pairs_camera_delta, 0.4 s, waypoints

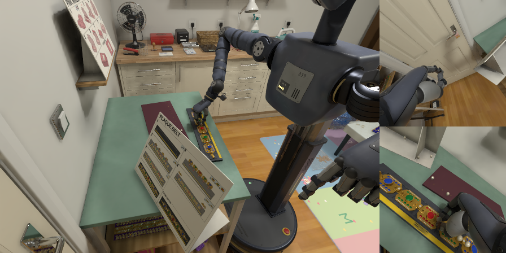R 63 -22 1116, 3 86 51, -93 21 -31, 2, tips 15 34 124, 16 57 126, 7 44 66, -10 42 58, -21 41 53. L 265 116 356, -3 79 62, 93 -21 31, 0, tips 33 -78 94, 28 -110 121, 5 -40 64, -10 -38 59, -22 -37 55. Base. Camera 718, 3 -78 -62

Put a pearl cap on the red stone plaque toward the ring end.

R: position x=+1 y=+1 z=+1 rotation rx=+0.1 ry=+0.0 rz=+0.0 grip=-2 thumb thumb_x=+1 thumb_y=+6 thumb_z=-2 index index_x=+1 index_y=-6 index_z=-2 middle middle_x=+0 middle_y=+0 middle_z=+0 ring ring_x=+0 ring_y=+0 ring_z=+0 little little_x=+0 little_y=+0 little_z=+0 | L: position x=+1 y=+0 z=+0 thumb thumb_x=+0 thumb_y=+0 thumb_z=+0 index index_x=+0 index_y=+1 index_z=+0 middle middle_x=+0 middle_y=+0 middle_z=+0 ring ring_x=+0 ring_y=+0 ring_z=+0 little little_x=+0 little_y=+0 little_z=+1 | base forward=+0 left=+0 turn_left=+0.0
